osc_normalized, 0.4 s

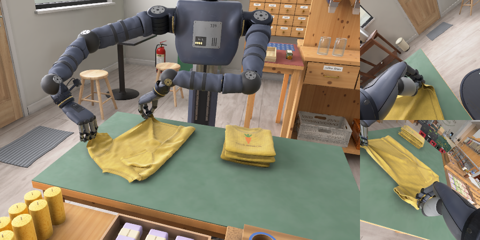R 545 -404 53, -4 6 -100, 29 96 4, 0, tips 15 52 120, 27 58 126, 5 52 123, -12 50 122, -28 52 109. L 287 -226 37, -8 3 -100, 23 97 1, 0, tips 11 -54 119, 22 -54 125, 3 -59 127, -12 -50 122, -27 -51 109. Base. Camera 1471 15 583, -90 -8 -43, -11 99 3

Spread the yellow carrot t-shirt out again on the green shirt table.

[0.062, 0.131, 0.145, -0.034, 0.009, -0.022, 1.00, 0.000, 0.000, 0.000, 0.000, 0.000, 0.000, 0.000, 0.000, 0.000, 0.000, 0.000, 0.000, 0.000, 0.000, 0.000, 0.014, 0.037, 0.043, -0.048, 0.016, -0.029, 1.00, 0.000, 0.000, 0.000, 0.000, 0.000, 0.000, 0.000, 0.000, 0.000, 0.000, 0.000, 0.000, 0.000, 0.000, 0.000, 0.000, 0.000, 0.000]
